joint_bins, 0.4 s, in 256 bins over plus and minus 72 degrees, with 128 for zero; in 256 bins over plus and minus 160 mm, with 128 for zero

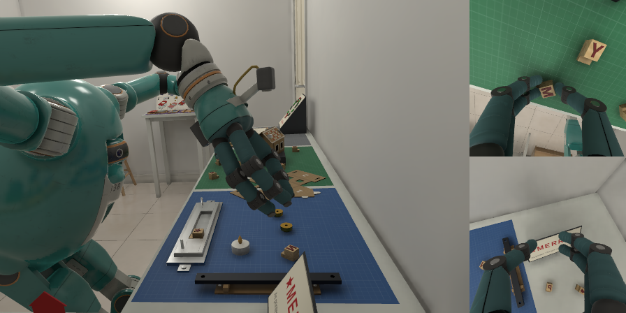R joints 94 120 -62 110 -100 69 -43, 497 -564 227, 49 -37 -79, -45 -88 13, 33, tips 0 -26 145, 12 25 147, -12 25 147. L joints 94 93 -74 117 -88 78 -37, 447 341 26, 0 3 -100, 11 -99 -3, 19, tips 0 19 146, 12 -17 147, -12 -18 147. Torso joints 386. Base. Camera 424 -937 379, 6 96 -26, 99 -8 -6

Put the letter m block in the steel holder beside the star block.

128 128 128 128 128 128 128 69 128 128 128 128 128 128 128 128 128 131 130 131 130 131 132 131 0 128 122 126 128 133 126 128 132 127 128 128 128 128
